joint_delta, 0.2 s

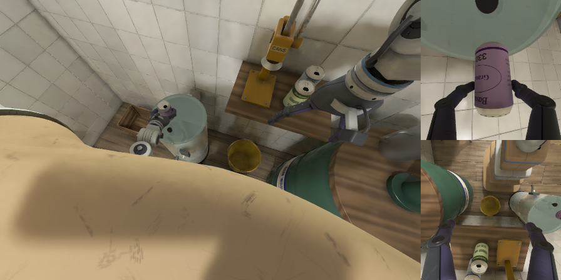R joints 117 20 -88 126 -84 27 108, 281 -143 440, 0 0 -100, 0 100 0, 126, tips 0 -74 146, 0 74 147. L joints -23 12 -12 99 26 -19 -76, 377 369 129, 83 26 -50, -30 95 0, 59, tips 0 42 146, 0 -34 146. Torso joints 556. Camera 69 19 748, 34 12 -93, 33 -94 0

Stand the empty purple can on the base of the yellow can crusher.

R500500500500500500500500 L490524489610483415467485t500491499i500513498
